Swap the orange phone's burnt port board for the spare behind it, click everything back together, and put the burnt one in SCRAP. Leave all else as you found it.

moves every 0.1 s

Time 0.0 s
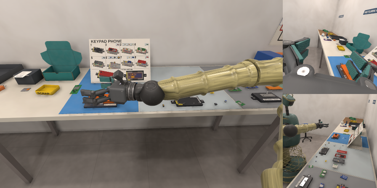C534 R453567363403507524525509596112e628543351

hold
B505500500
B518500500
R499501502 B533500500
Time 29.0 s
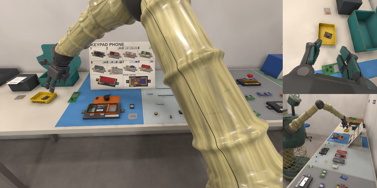C534 R386591412445581519533500595058e504495339

R551497494499497500500e548483505
R551498494500497499500e548486505
R551498494500496499500e549487504
R552498494499496499500
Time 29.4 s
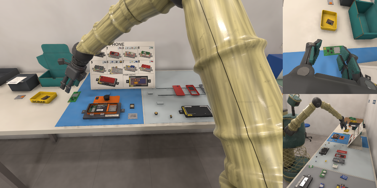C534 R405590410444581517529499596058e525488340

R553498495499496500500
R553499494499496500500
R554499494500496499500e552496500
R554499494500496499500
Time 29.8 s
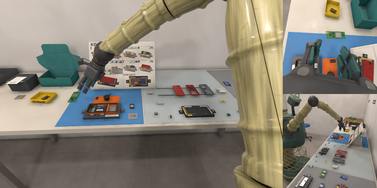C534 R430589407443581514522499597058e548484341

R554500494499496499500
R554500495499496499500
R554500495499496499500e553503495
R556499494500496500500e555505493
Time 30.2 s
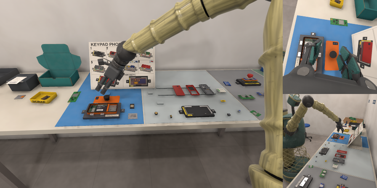C534 R451589405443581510518500598058e570484339

R556500494500496500500e554506490
R555500494500496499500e552507489
R555501494499496499500e551509487
R556500495499496499500e551511485
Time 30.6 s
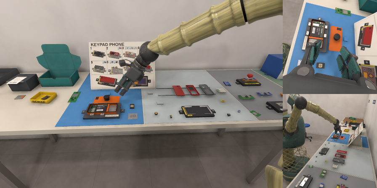C534 R475589402442581507512499599058e594488333

R556500494499496499500e550513483
R555500494500497499500e548513481
R555500494500496499500
R556500494499496499500
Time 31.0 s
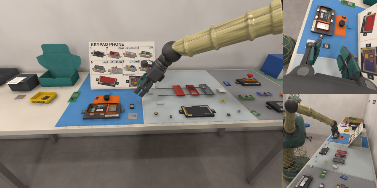C534 R498589399442581504506499600058e616494325

R556501495499496499500e545518478
R555500495500496499500e544521477
R555500494500496499500e542522475
R556500494499496499500e540522474
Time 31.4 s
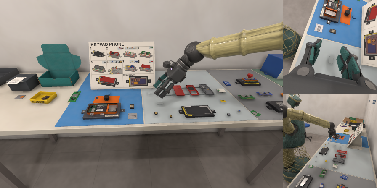C534 R525589396441581500500499600058e635503315

R553501494499497499500e535522475
R541501496499497499500
R528500497
R521500499500499499500e514512491
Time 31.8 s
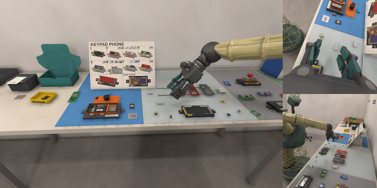C534 R541589394441581498496500600058e647511306

R520500498500499499500e520525494
R521500498500498499500e530547497
R524501498e535565498
R529501497500498500500e534574496
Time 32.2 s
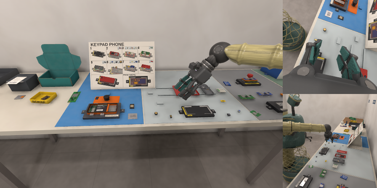C534 R551589393442581497494500600058e660530303

R533500496500498500500e529573494
R535500496499497500500e523569493
R539500495499497499500e518568492
R544501495500497499500e513569492
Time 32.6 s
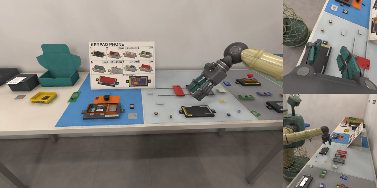C534 R565589392442581495491500600058e671562300

R548501494500496500500
R551502494499496500500e507549488
R550502494499496499500e505535486
R550502493499496499500e504522486
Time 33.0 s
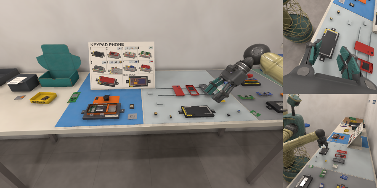C534 R589591389442581491485500599058e673586294

R549501493500496499500e505514483
R548501493500496499500
R548501494500496499500
R546502494500496499500e502511489
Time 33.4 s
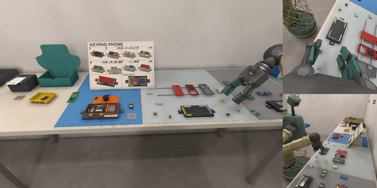C534 R610592386442581489480499598058e674593287

R545504494500496499500e502507490
R544504494500496499500e502505491
R543505494500496499500
R541506494500496499500
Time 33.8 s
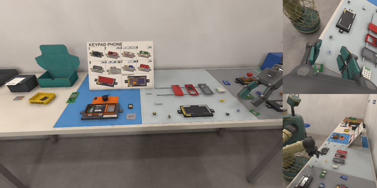C534 R629594383443581486476499597058e673596282

R538508494500496499500
R532509495e502498493
R522509497500498499500e502496494
R511508497e501498497
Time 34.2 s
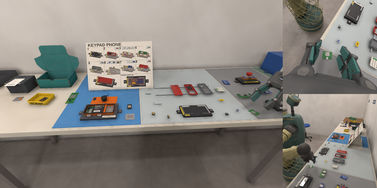C534 R640599381443581484473500596058e672597279

R502506498e501499497
R498503499500499499500e500500500
Re500499501
hold
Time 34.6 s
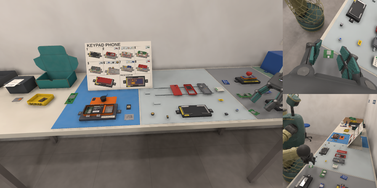C534 R640601380444581483471500596058e670597277

hold
hold
hold
hold
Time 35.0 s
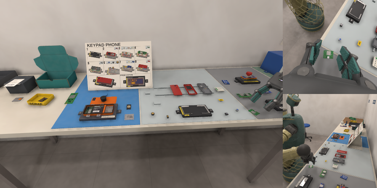C534 R640601380444581483471500596058e670597277

hold
R499501500
hold
R499501500
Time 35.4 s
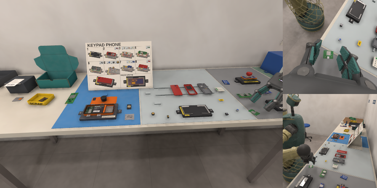C534 R640601381444581483471500596058e671597278

R498501500
hold
R499501500
hold
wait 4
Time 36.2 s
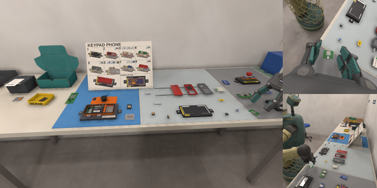C534 R640601381444581483471500596058e671597278

hold
hold
R498499500
R498499499
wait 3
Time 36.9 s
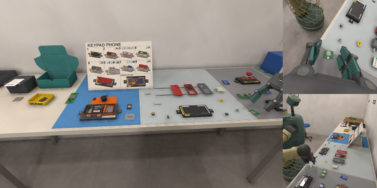C534 R640601381444581483471500596058e671597278

R498506501500499500460
R497513503500498500460
R497515503500498500460
R498513502500498500472
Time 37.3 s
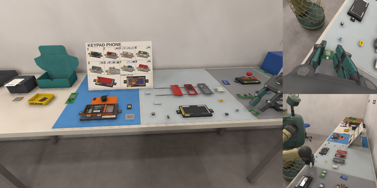C534 R640605382445581482469500595019e672597278

R498510501
R498507501
R499506500
R499504500
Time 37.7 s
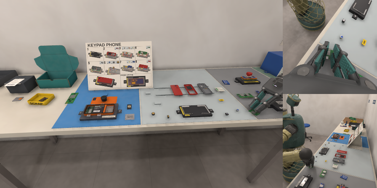C534 R639609382445581482468500595016e671597277

R499503499
R498503499
hold
hold
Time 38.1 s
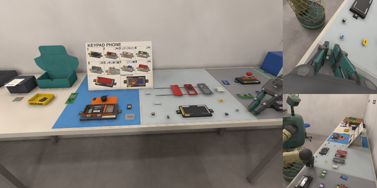C534 R639609382445581482468500595016e672598277

R499502500
hold
R499502500500500500492
hold
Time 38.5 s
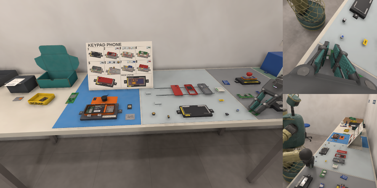C534 R640609382445581482468500595012e672598277

R500502500500500500495
hold
hold
R499501500499500500497
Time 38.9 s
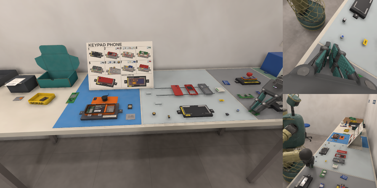C534 R641609382445581482468500595008e673598277

hold
R500501500500500500500
hold
R499499500
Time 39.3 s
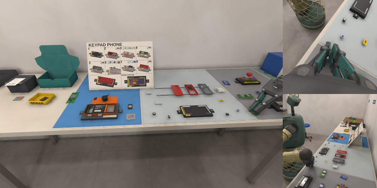C534 R641609383445581482468500595008e673597278

R494489500
R488476500
R475472500500501500500
R461474500500502500500
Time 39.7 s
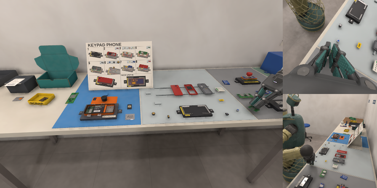C534 R635602382445581482469500595008e671595279

R452479500500503500500
R449483500500503500500
R447488500500503500500
R446491501500503500500
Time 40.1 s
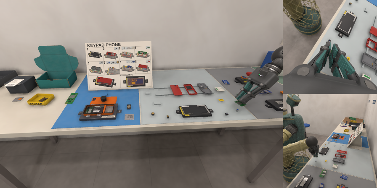C534 R617595382445582484472500596008e670591283

R446494501500503501500
R447496501500503501500
R447497502500503501500
R447498502500504501500
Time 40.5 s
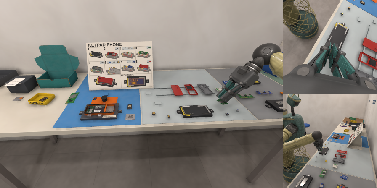C534 R592592383444582486477500597008e671585289

R447500502500504501500
R447501502500504501500
R448502503500504501500
R448502503
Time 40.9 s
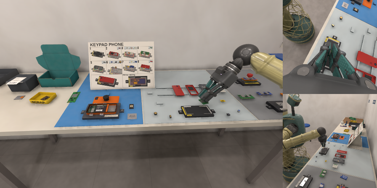C534 R571591385444582489482501598008e672577297

R449502503500503502500
R449502503501504502500
R447501502501504501500
R444500501500504500500
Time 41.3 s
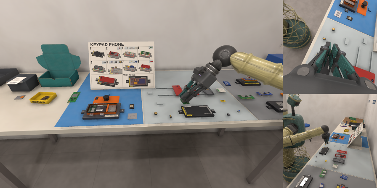C534 R549592385443582492487500599008e667566308

R443500501500504500500
R443499501501504501500
R444499502501504501500
R447501502500503501500
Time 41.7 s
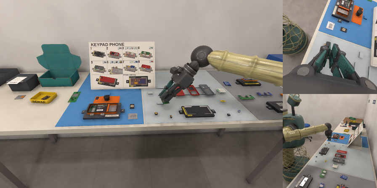C534 R528592386443582495491500600008e658552321

R446501502500503501500e470474531
R446501501501504501500e468476530
R447502501501504501500e465474529
R448502502501503500500e462474529
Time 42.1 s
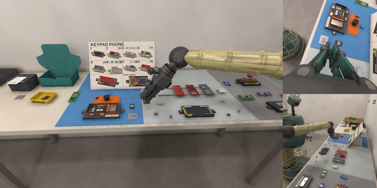C534 R502592386442582498497500600008e643540334

R449503502501503500500e460476528
R449504502500503501500e460478526
R451505501500503501500e460480524
R452506501501503501500e459481522
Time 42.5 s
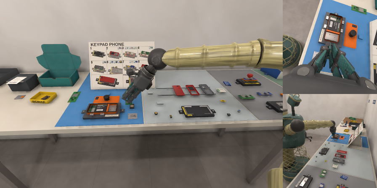C534 R481594387442582500501501600008e626530346

R456508502501503501500e461484520
R462510501500503501500e462480514
R473511501e467477507
R483510501501501500500e476478501
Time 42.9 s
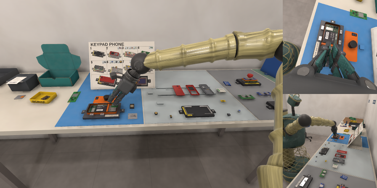C534 R465599387442582502504501600008e610522352

R492507501e485483499
R498505501e492489498
R500502501
hold
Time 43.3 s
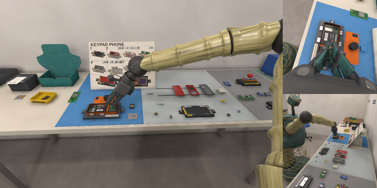C534 R463601388442582503505500600008e606517352

hold
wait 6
R501500500
hold
hold
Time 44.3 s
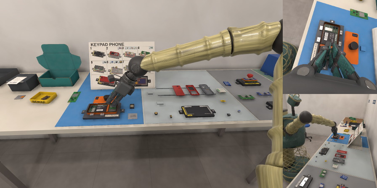C534 R463601388442581503505500600008e606517352

hold
R499503499e497496499
R499505499e495493498
R499505499e494492498
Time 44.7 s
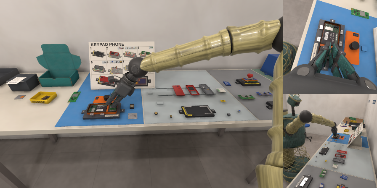C534 R463602387442581503505500600008e605515351

R500504500e495492497
R500504500e495491497
R500503500e495492498
Re497494498
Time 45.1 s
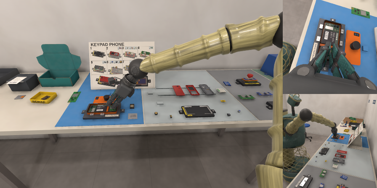C534 R463604388442581503505500600008e602512350

hold
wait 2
R500501499
R500502500e496494498
R500502500e494491497
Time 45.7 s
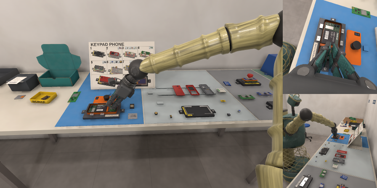C534 R463604387442581503505500600008e601511350

R500501500e495491496
hold
hold
hold
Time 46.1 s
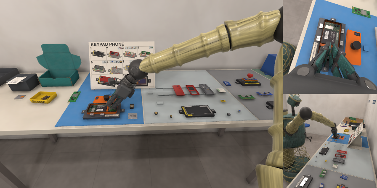C534 R463604388442581503505500600008e600508349

R500501500500501500518
hold
hold
R500502500
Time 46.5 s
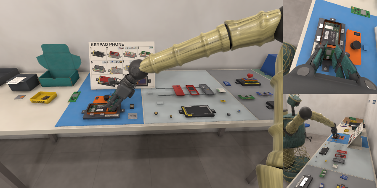C534 R463604388442581503505500600026e600508349

R500499500
R500493500e496489494
R500487500e495485491
R499483499
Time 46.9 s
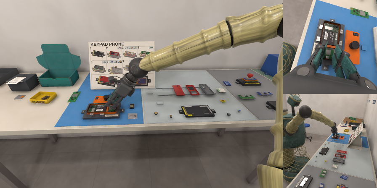C534 R463603387442581503505500600026e599505347

R499487500
R500494501
hold
hold
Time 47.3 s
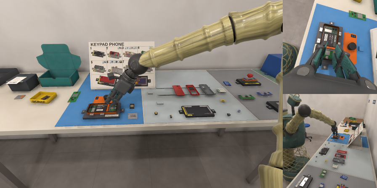C534 R463598388442581503505500600026e599503345

R511497504500498500522
R523495510500497500500
R535498516500496500500e535524499
R540504518500495500500e539531499
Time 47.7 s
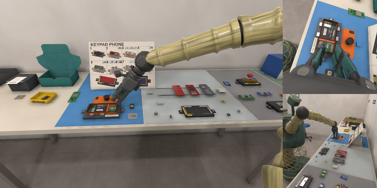C534 R472597392442581501502500600028e609509345

R535509516500495500500e532528499
R527512512500496500500e521521499
R515512506e510513501
R505510502e503506502
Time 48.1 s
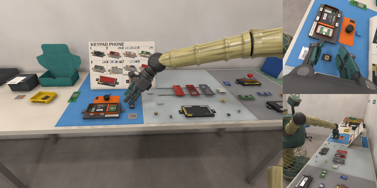C534 R484602397441581498496500600048e619519344

R501505500e500502502
R500502500
hold
hold
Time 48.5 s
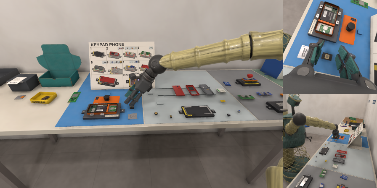C534 R485604397442581498496500600048e619520345

R500504500
R500508500
R500510500
R500509500
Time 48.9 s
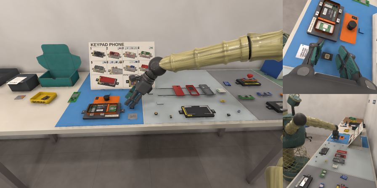C534 R485606397442581498496500600048e619520346

R500506499
R500505499
R499504500
R499503500
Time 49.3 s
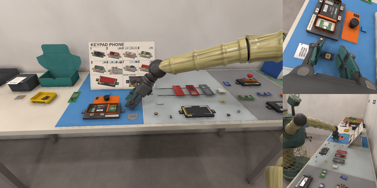C534 R485609397442581498496500600048e619521346

hold
hold
hold
R500500500500500500484
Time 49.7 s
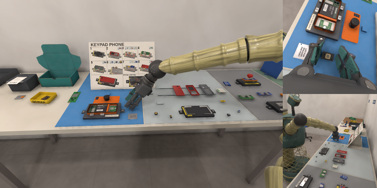C534 R485609397442581498496500600048e619521346

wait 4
R500500500500500500494
hold
hold
R498488499
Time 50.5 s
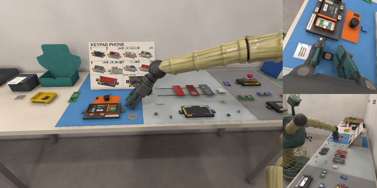C534 R485609397442581498496500600037e619521346

R494478498e498493496
R482474493e489486498
R470478487e478482503
R460486484e469480507
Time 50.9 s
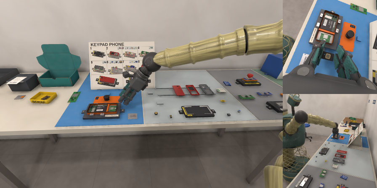C534 R478600394442581498496500600037e614515346

R456494482e464482509
R462500485500500500500e467486509
R471503488e474491507
R482505493
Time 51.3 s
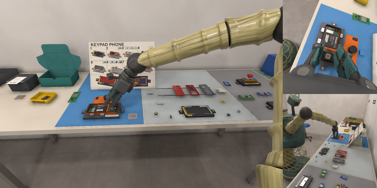C534 R461599388442582498496500600037e600508349

R491506496
R496504498
hold
hold
hold
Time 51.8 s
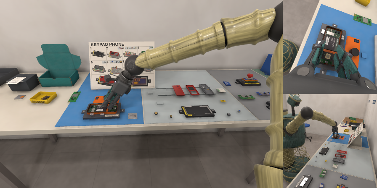C534 R459601387442581498496500600037e597508350

R500502501
R500505501
R500506500
R500505500
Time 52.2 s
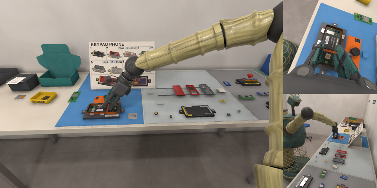C534 R459602387442581498496500600037e597509351

R500505500
R500505500
hold
hold
